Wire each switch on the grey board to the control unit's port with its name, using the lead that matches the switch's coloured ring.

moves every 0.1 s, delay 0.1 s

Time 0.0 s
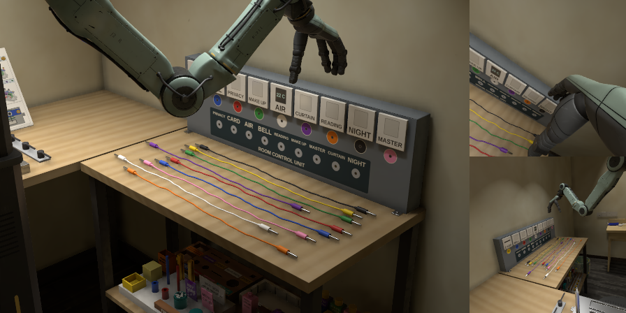C523 R550611648500600500575500566115t519487648i527625649m505626650r484626645e469610604

hold
R500502500
R500508500e500508500
R500516500e500517500
R500523500e499522500
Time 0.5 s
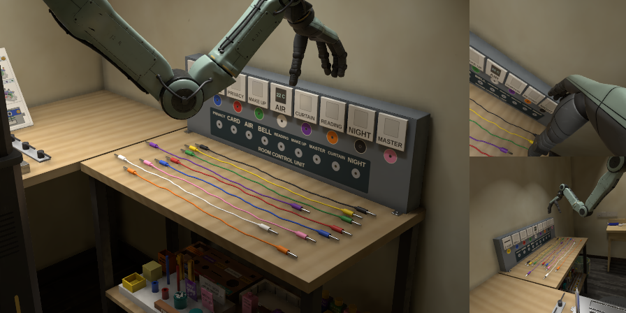C523 R550614648500600500575500566115t519487648i527625649m505626650r484626645e469612604

R500525500e498523499
R500524500e498522500
R499520500e500520500
R499519500e500520500
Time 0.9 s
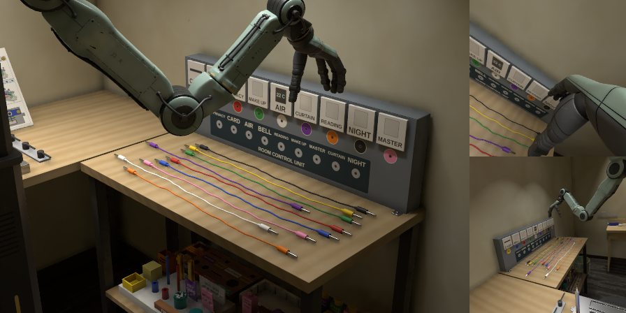C523 R551625648500600500575500566115t519487648i527625649m505626650r484626645e468622604

R500519500e500520500
R500519500e501519500
R500518500e501519500
R500515500e502518501
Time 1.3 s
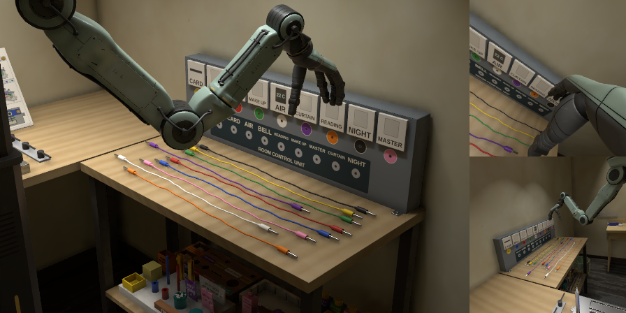C523 R550633648500600500575500566115t519487648i527625649m505626650r484626645e468630604

R500508500e503511501
hold
hold
hold
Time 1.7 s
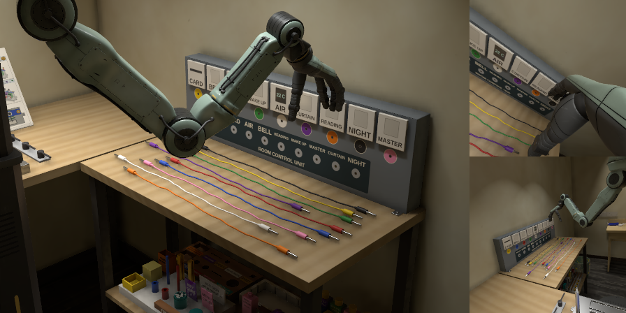C523 R551636648500600500575500566115t519487648i527625649m505626650r484626645e469635604

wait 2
Ri499500500m500497500
Ri497500500m500477497r500485501
Ri495500500m501444479r500454492
Ri494500499m502436451r502429461
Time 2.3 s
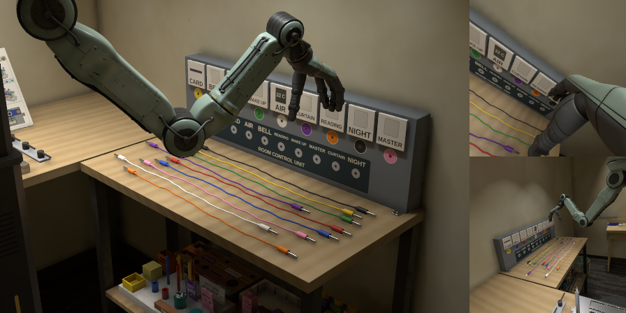C523 R550636648500600500575500566110t519487648i525625649m505608648r484615646e469635604

Rm502458448r503443442
Rm502485465r503474451
Rm501497487
Rm500499496r500499492
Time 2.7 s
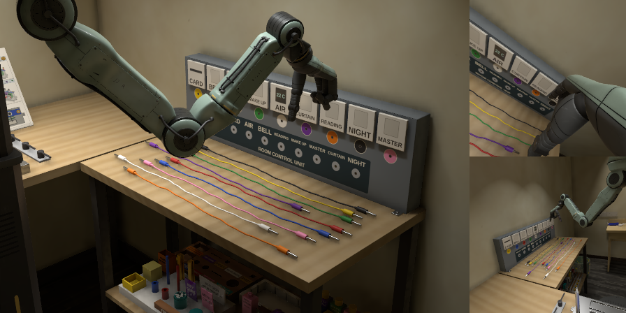C523 R550636648500600500575500566081t519487647i520620650m507553594r486548590e469635604

R500500501t500501500i499501500r500501495
R490508513501500501500t500504501i499497500m500500499r500501496
R475519531503499503500t500507501i500494500
R466526542504499504500t500509501i500491500
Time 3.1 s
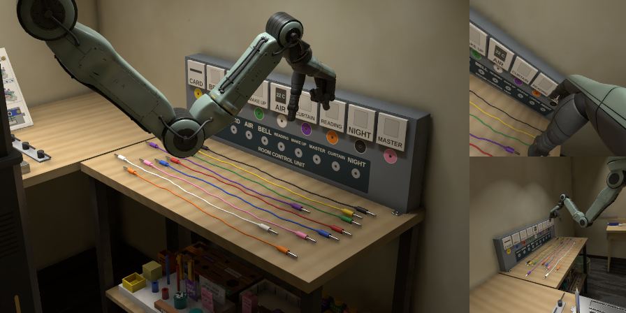C523 R547639652499600501575500566076t520490648i519618650m508552590r487548580e465638606

R464526544505499504500t500510501i500491500
R465525542505499504500t500510500i500490500
R465526541505499504500t500510500i500490497
R465526541505499504500t500510499i500490491
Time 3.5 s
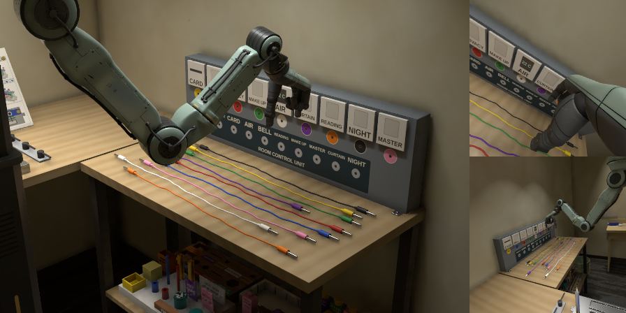C523 R533649669493600507574500567059t520501649i520607650m508552590r487548580e456643610

R464526542505499504500t500508496i501491486
R464526542505499504500t500509490i502491484
R464527541505499504500t501510483i502491489
R464526541505500504500t502509484i502491495
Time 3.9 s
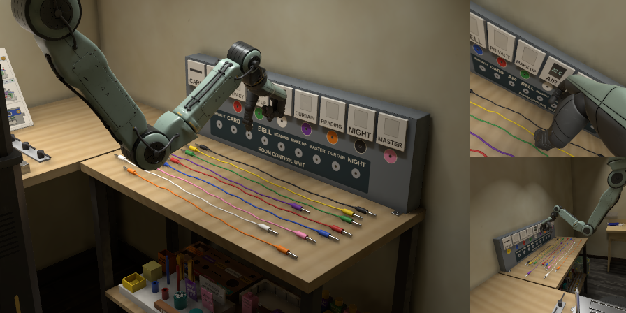C523 R517660688487598514573500568039t520514644i521592635m508552590r487548580e445648613

R464526541505500505500t501509490i501491499
R465526542505499504500t501509496i501495500
R466527542505499504500t500509499i500496500
R467528542505499504500t500507500i500497500
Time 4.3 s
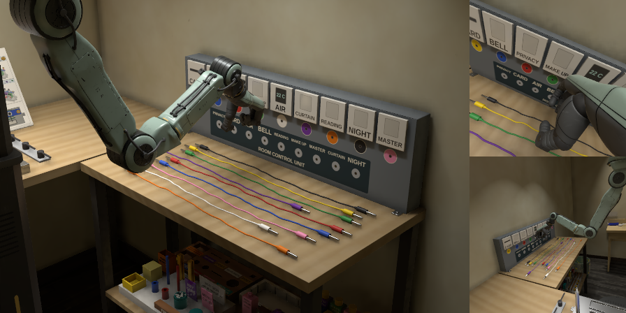C523 R501672707481596520573500569021t522526629i523581630m508552590r487548580e437651615

R469528543505499504500t500502500
R473528541505499504500t500501500
R477526537505500503500t500502500
R483521529504500502500t500501499i500497499r500500499
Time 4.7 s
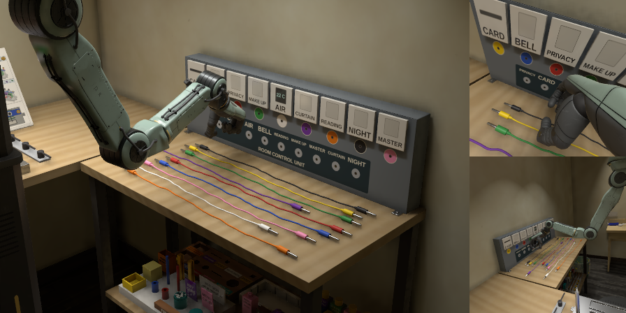C523 R486686728474593526571501570014t522533629i523578630m508552590r487548580e432650621

R488515521503500502500t500499500i500500501r500501500
R494509512t500501500i500499500r500501500
R499503505i500501500r500500501
R501500501r500499500
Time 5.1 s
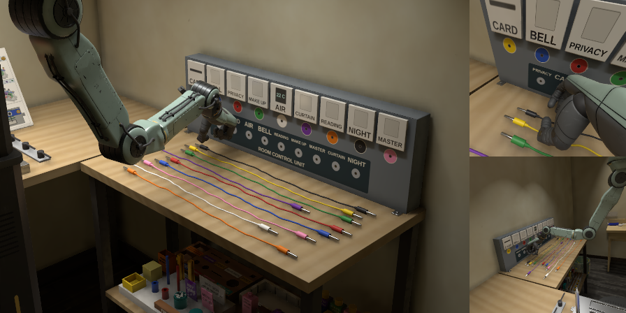C523 R481692735471591529571500570013t522533628i523578631m508552590r487549580e431649624

hold
R500500500
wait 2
R500503502t500502500i500499500
R498508505t501506498i501494498m500500498r500501498
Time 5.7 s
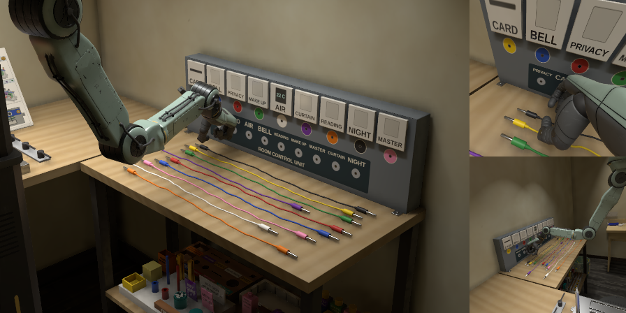C523 R481692736472591529571500570011t522535629i523578630m508552590r487548580e431649624

R497513509t500501500i500499500m500501500r500501500
R496517511500499500500t500502499i500497499m500501500
R497518510t501509497i501491497m500500498r500500498
R498515506t500499501i500500501m500500501r500499501
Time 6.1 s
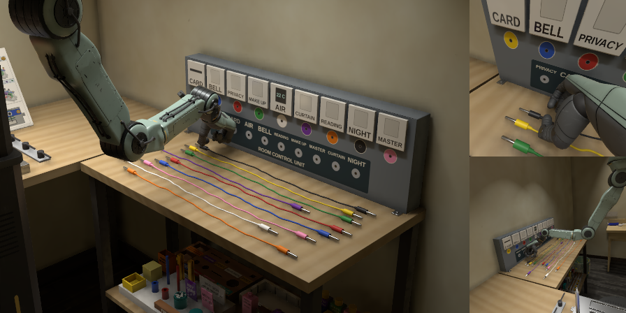C523 R480697739471591529571500571007t522538628i524575629m508553589r487549579e432648626

R500512502
R500511499t499495502m500500502
R500509499
R500508500
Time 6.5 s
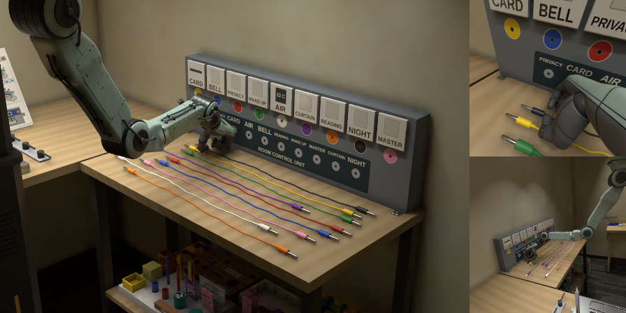C523 R480703741471591529571500571007t522538629i524575630m508553590r487548580e432647627

hold
R500502500
Rt500500501
hold
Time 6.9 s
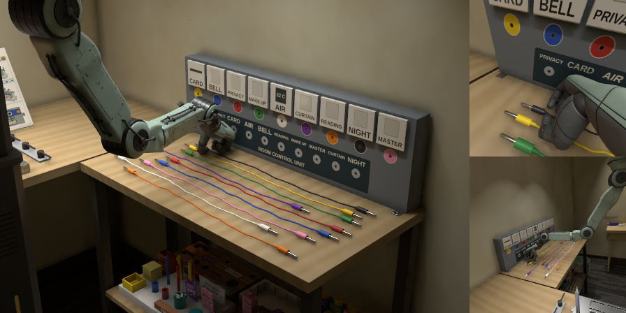C523 R480705741471591529571500571007t522538628i524575630m508553590r487548580e432647628

hold
Rt500504500i500496500
hold
Ri501495500
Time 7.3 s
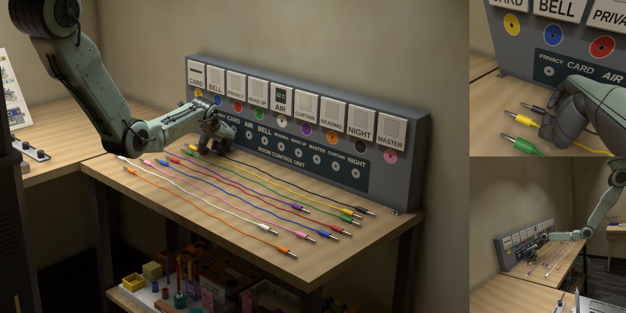C523 R480705741471591529571500571004t523539628i524573631m508553590r487548580e432647628

Rt500502500i501495500
Ri500495500
Rt499503500i500495500
Ri500495500
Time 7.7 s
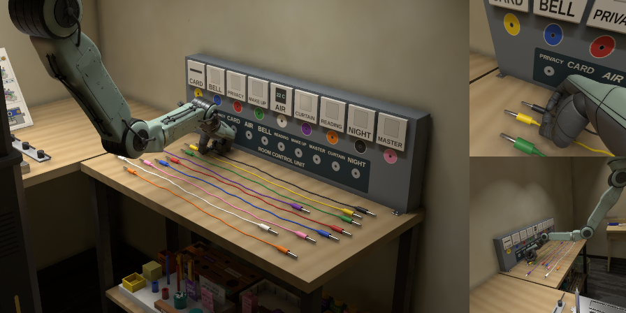C523 R480705741471591529571500571000t523542628i525567631m508553590r487548580e432647628

Rt499504501i500495500
Rt500502499i501497498m500500499r500500499
Rt500506497i501494496m500500496r500500497
Rt501510495i502490494r500500496
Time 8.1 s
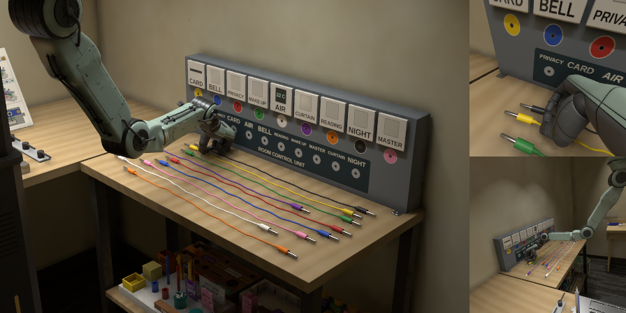C523 R480705741471591529571500571000t523544628i525564630m508553588r487548579e432647628

Rm500500496r500500496
R500499499m500500496r500500496
R500496499m500500496r500500497
R499492499t501508497i502493497m500500496r500500497
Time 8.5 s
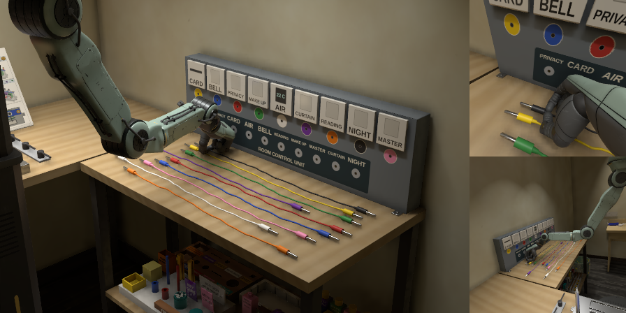C523 R479705741471591529571500571000t523544628i525563630m508553583r487548574e432647627

R498488498t500505498i501496498m500500496r500501497
R496485497m500500496r500501497
R496483496t500505498m500500497r500501497
R497488497m500501497
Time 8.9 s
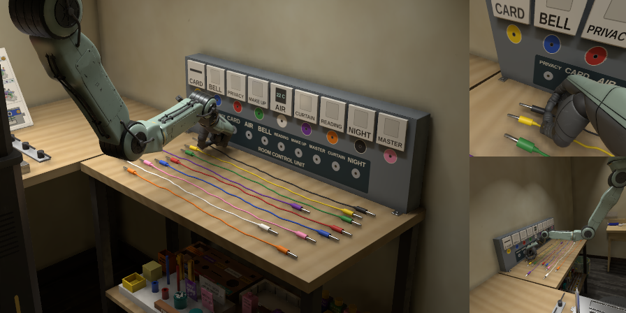C523 R478698740472591529571500571000t522544629i525563631m508553578r487549570e431648626

R498495499r500501498
R499499500
hold
Rr500502499
R505496491500504500500
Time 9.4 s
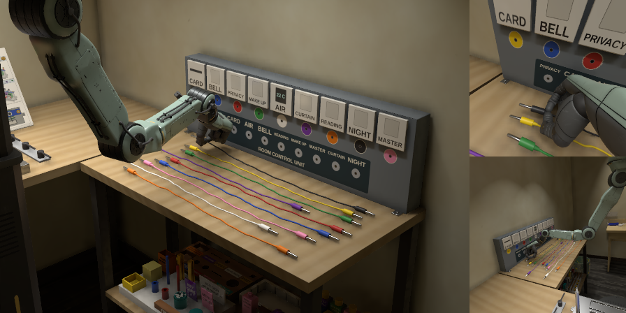C523 R478697739471591529571500571000t522544629i525563631m508554576r487550568e430649625

R512490479500509500500
R520486465499516500500
R528485455499521499500t501506497i501494497
R534487451499523499500t501507496i501493496
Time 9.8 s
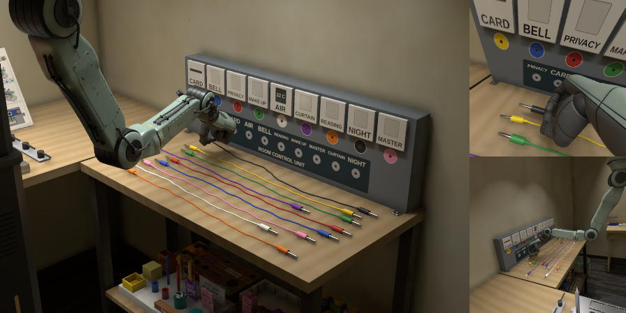C523 R485692728477592533582500557000t522544629i525563631m508554576r487552567e427653616

R538492452498525500500t501508496i501492496
R541496453498526500500t501509495i501491495
R543498454498525499500t501510495i502491495
R543500455498525499500
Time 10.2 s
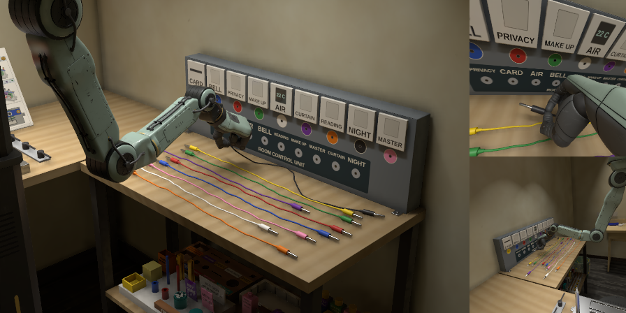C523 R500689710489592538596500527000t522544629i525563631m508554576r487552567e425655610

R543499455498526500500
R543499455497526500500t501511495i501491494
R543499456497526500500
R543500456498526500500
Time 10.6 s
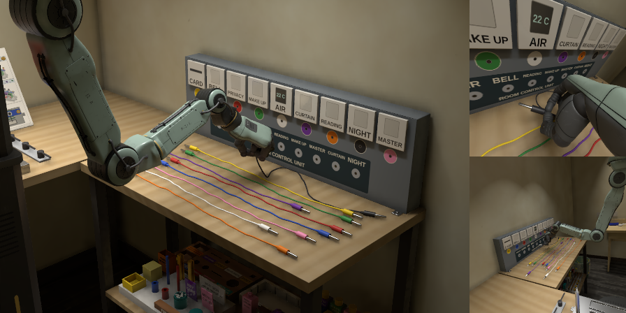C523 R519689690503593537599501489000t522545629i525563631m508554576r487552567e428655608

R544500455498526500500
R544499455498526500500
R544499455498526500500
R543499456497526500500
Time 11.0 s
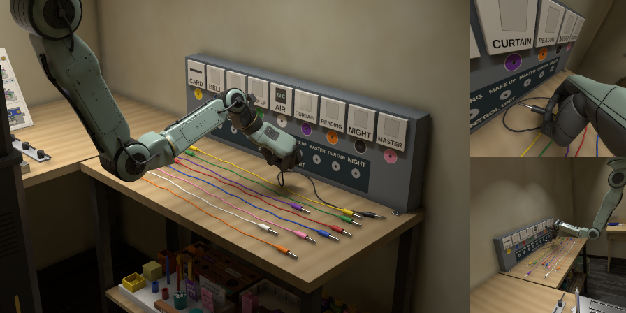C523 R541688667517594530585501448000t522545629i525563631m508554576r487552567e438652610

R543499456497526500500
R543498457498525500500
R543498460499524501500
R536500474499518501500
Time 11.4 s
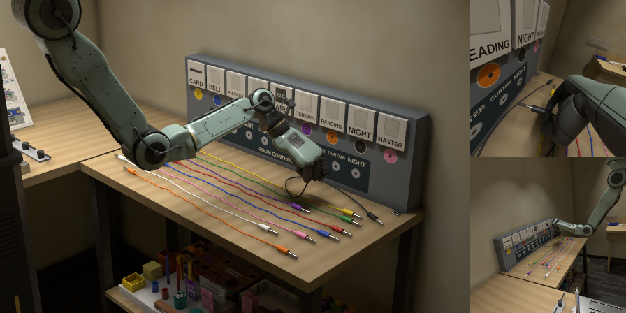C523 R560688648526594520560501420000t522545629i525563631m508554576r487552567e453644613

R526504493499510500500
R515505504
R507502506
R502501503t502510495i502491495
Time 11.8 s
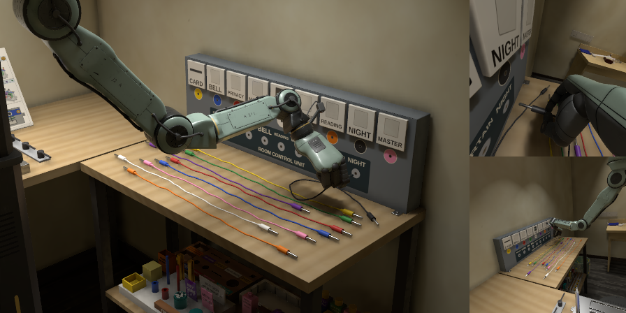C523 R570690644528595516549500413000t522545629i525563631m508554576r487552567e461637617

Rt501507497i501493497
Rt501505498i501495498
hold
hold
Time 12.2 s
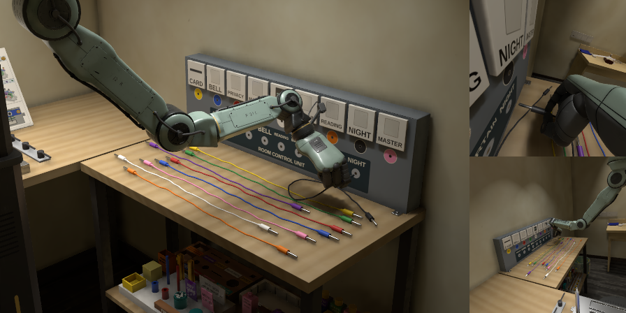C523 R570690644528595516549500413000t521545629i525563631m508554576r487552567e462637617

hold
hold
hold
hold
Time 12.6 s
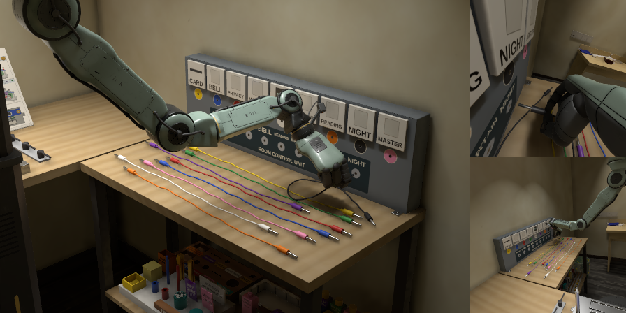C523 R570690644528595516549500413000t522545629i525563631m508554576r487552567e461637617

hold
hold
hold
hold
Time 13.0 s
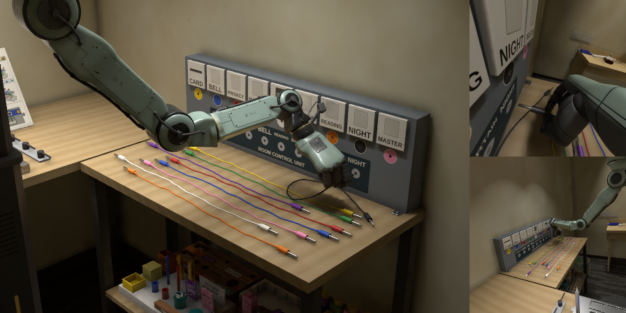C523 R570690644528595516549500413000t522545629i525563631m508554576r487552567e461637617

hold
hold
hold
hold
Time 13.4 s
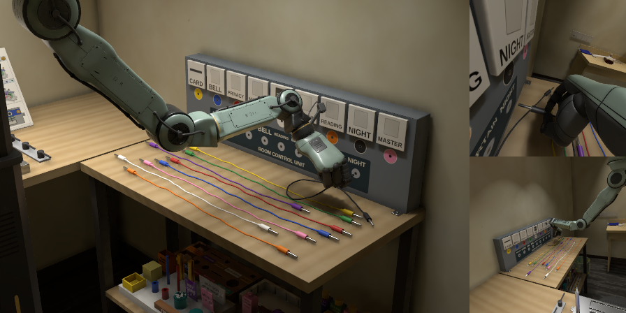C523 R570690644528595516549500413000t522545629i525563631m508554576r487552567e461637617

hold
hold
hold
hold
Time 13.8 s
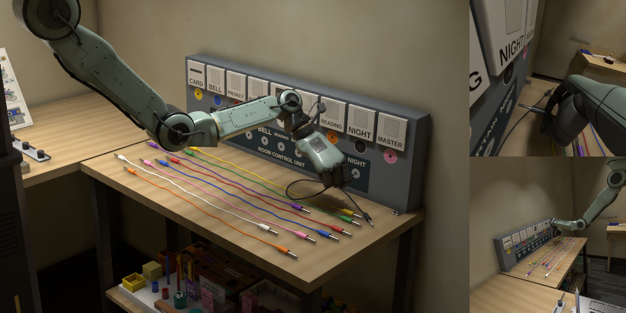C523 R570690644528595516549500413000t522545629i525563631m508554576r487552567e461637617

hold
hold
hold
hold
